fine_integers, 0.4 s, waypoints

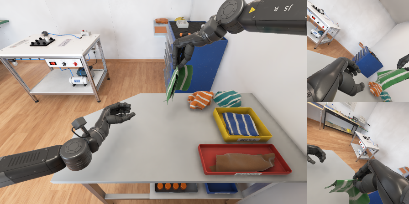R 578 -90 321, -2 20 -98, 64 76 14, 0, tips 15 38 124, 22 50 126, 4 49 127, -13 47 121, -27 49 110. L 467 94 189, 46 -88 -14, -88 -47 1, 30, tips 15 -24 124, 21 -69 125, 4 -69 125, -12 -70 122, -28 -72 109. Base. Head 0 40. Camera 103 1 574, 73 0 -68, 0 -100 0
57794,-9002,32136,-10278,-28671,-2732,0,1482,3801,12413,2231,5047,12570,390,4906,12655,-1300,4735,12135,-2718,4889,10964,46709,9422,18924,16865,-10115,14552,3001,1508,-2428,12449,2105,-6925,12496,374,-6933,12503,-1241,-6972,12183,-2753,-7216,10924,0,0,0,9,6966

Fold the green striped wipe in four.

57805,-9019,32127,-10278,-28674,-2732,0,1748,6000,11509,1995,3818,12017,465,4129,12261,-1299,4727,12134,-2711,4885,10964,46725,9432,18925,16863,-10118,14551,3034,1460,-2409,12431,2103,-6929,12494,374,-6896,12481,-1243,-6968,12186,-2745,-7173,10923,-5,1,0,9,6972
